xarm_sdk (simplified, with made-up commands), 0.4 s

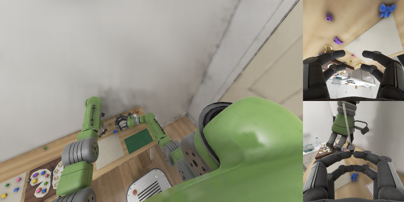R 549 11 111, 40 91 -7, 90 -41 -16, 3, tips 18 -11 131, 18 7 131, -18 6 130, -18 -6 130. L 543 154 87, -30 32 -90, -72 -69 0, 36, tips 18 26 131, 18 -26 131, -18 -26 130, -18 26 131. Base. Camera 102 -41 799, 56 -32 -76, -50 -87 0
right.set_servo_cartesian([548.6, 10.7, 111.3, -115.4, -80.0, 1.4])
right.set_gripper_position(19)
right.move_thumb(18.4, -11.5, 131.4)
right.move_index(18.4, 7.3, 130.9)
right.move_middle(-18.4, 5.8, 129.9)
right.move_ring(-18.4, -5.7, 129.9)
left.set_servo_cartesian([543.1, 154.4, 87.1, -179.7, 25.8, -46.0])
left.set_gripper_position(243)
left.move_thumb(18.1, 26.3, 130.7)
left.move_index(18.4, -25.8, 130.5)
left.move_middle(-18.4, -25.9, 130.5)
left.move_ring(-18.4, 25.7, 130.6)
base.move(0.0, 0.0, 0.0)

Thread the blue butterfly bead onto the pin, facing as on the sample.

right.set_servo_cartesian([548.6, 10.7, 111.9, -116.2, -79.8, 2.2])
right.set_gripper_position(0)
right.move_thumb(18.4, -2.6, 125.6)
right.move_index(18.4, -5.9, 122.5)
right.move_middle(-18.4, -5.1, 123.4)
right.move_ring(-18.4, 6.2, 122.7)
left.set_servo_cartesian([542.5, 154.7, 87.3, -179.7, 25.8, -46.0])
left.set_gripper_position(242)
left.move_thumb(18.1, 26.2, 130.0)
left.move_index(18.4, -25.9, 130.4)
left.move_middle(-18.4, -26.0, 130.4)
left.move_ring(-18.4, 25.6, 130.4)
base.move(-1.6, -75.0, 0.1)
